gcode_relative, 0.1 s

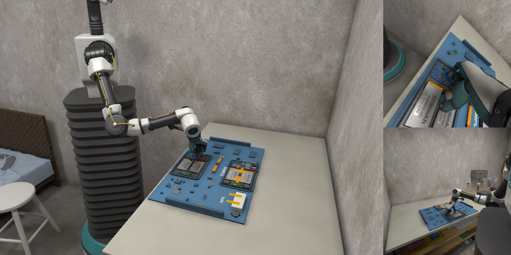R 420 -354 26, -7 -11 -99, 52 85 -13, 36, tips 15 11 113, 16 82 114, 6 44 71, -10 41 61, -22 40 55. Base. Camera 225 -1459 682, 15 90 -40, 99 -16 0

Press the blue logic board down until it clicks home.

G91 G1 X-0.2 Y0.4 Z-3.7 A-0.4 B0.5 C0.0 S37.2
M100 (index) -1.0 0.0 -0.2
M100 (middle) 0.0 0.1 1.0
